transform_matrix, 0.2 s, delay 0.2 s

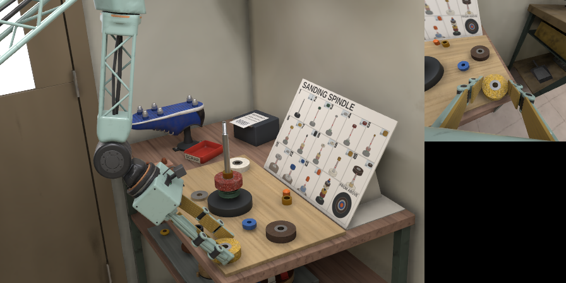R 717 82 43, 61 -32 -73, -46 -89 0, 74. Camera 225 -1036 858, 36 84 -41, 90 -43 -8
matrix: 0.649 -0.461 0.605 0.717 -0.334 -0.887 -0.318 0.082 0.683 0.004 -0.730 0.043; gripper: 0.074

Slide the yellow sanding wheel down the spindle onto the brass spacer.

matrix: 0.649 -0.461 0.605 0.717 -0.334 -0.887 -0.318 0.082 0.683 0.004 -0.730 0.051; gripper: 0.070
